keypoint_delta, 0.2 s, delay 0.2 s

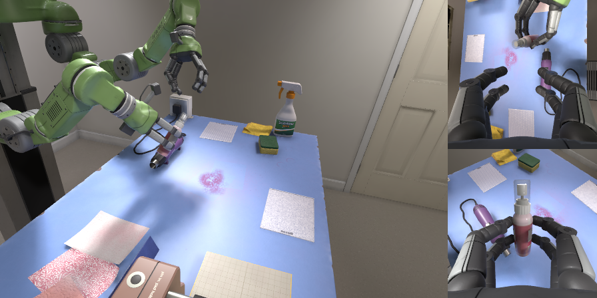R -125 332 652, 57 68 46, 63 0 -78, 25, tips 18 -20 145, 18 21 146, -18 21 146, -18 -20 146. L -96 228 777, 9 85 -51, -94 24 23, 50, tips 18 33 147, 18 -33 146, -18 -33 146, -18 33 146. Camera 465, 3 48 87, 100 -7 0

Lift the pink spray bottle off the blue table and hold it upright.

R505523522519441530506442559t500538477i500448463m500448462r500551463 L506500508490488485487504500t500500500i500500500m500500500r500500499
